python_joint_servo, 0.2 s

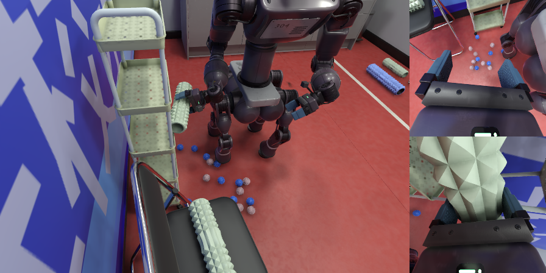R joints -13 -6 7 127 -67 -80 11, 241 -446 624, -11 -93 -34, -7 -34 94, 83. L joints 14 19 -16 131 58 -75 94, 400 50 654, -1 -84 -55, -92 22 -32, 94. Torso joints 76. Camera 1141 -519 1349, -67 15 -73, 18 98 3
right.servo_j([-0.226, -0.105, 0.123, 2.225, -1.172, -1.402, 0.197])
right.gripper.move(0.083)
left.servo_j([0.239, 0.326, -0.282, 2.280, 1.015, -1.314, 1.636])
left.gripper.move(0.094)
torso.move(0.076)

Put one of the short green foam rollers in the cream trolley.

right.servo_j([-0.227, -0.110, 0.132, 2.220, -1.175, -1.411, 0.198])
right.gripper.move(0.074)
